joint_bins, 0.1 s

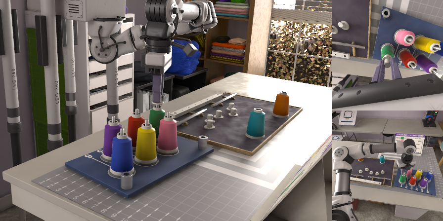R joints -27 110 79 105 68 94 74, 647 -227 138, 0 -1 -100, 43 -90 1, 17. Torso joints 639. Base. Camera 1244 -1022 436, -55 77 -32, 81 59 4

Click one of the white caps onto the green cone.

128 127 129 129 129 127 127 0 128 128 128 128
